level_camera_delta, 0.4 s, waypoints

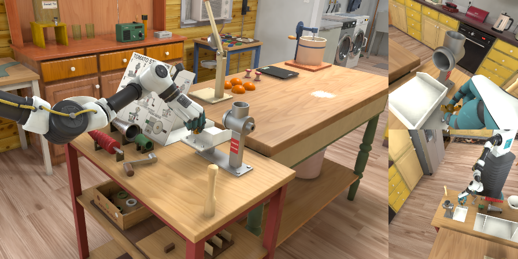R 28 488 1025, 20 94 28, 83 -1 -55, 5, tips 15 33 124, 16 60 125, 6 45 63, -10 43 55, -22 42 51. Base. Camera 620, 2 43 90, 100 -4 0

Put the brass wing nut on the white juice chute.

R495515505500506498495t502519494i503482494m500500500r500500500l500500500 B500500500
